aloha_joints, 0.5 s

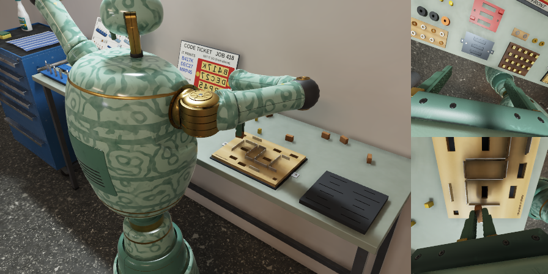R joints 95 30 -102 111 111 -93 6, 413 -97 961, 1 1 -100, -97 -24 -2, 13. L joints 16 134 -9 106 164 -100 45, 336 460 1234, 0 0 -100, 15 -99 0, 110. Torso joints 362. Base. Camera -529 -812 1692, 61 58 -54, 67 -74 -3
[0.279, 2.340, -0.149, 1.851, 2.861, -1.740, 0.782, 1.00, 1.654, 0.522, -1.789, 1.936, 1.944, -1.622, 0.102, 0.12, 0.362, 0.000, 0.000, 0.000]

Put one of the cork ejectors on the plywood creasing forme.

[0.278, 2.340, -0.148, 1.851, 2.859, -1.740, 0.782, 1.00, 1.655, 0.646, -1.893, 2.250, 1.810, -1.580, 0.509, 0.00, 0.362, 0.000, 0.000, 0.001]
